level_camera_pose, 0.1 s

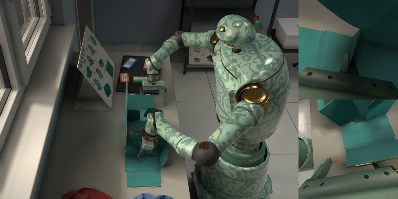R 65 1201 1442, 4 87 -50, -100 1 -5, 104. L 2 1204 1087, -29 96 -1, -5 0 100, 3. Base. Camera 1941, 2 63 78, 100 -4 0
R516800611504587450400501495104 L500801522471596499495500600003 B500500500

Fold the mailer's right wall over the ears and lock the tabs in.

R516801608504587450400501495104 L501804522472596499495499600005
